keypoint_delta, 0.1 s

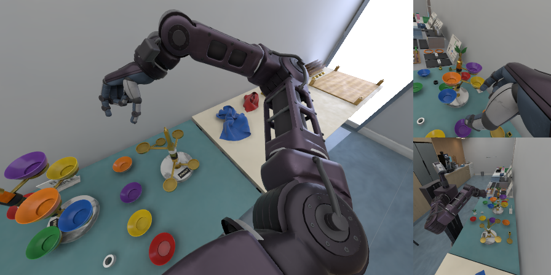R -190 198 236, -23 86 -46, -96 -14 23, 31, tips 13 10 104, 13 69 105, 6 37 62, -9 34 55, -18 33 50. Base. Head -36 49. Camera 659, 0 76 65, 100 0 0

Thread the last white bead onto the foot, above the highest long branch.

R481501432498497493492500508t500500500i500500500m500500500r500500500l500500500 B500500500 E500500
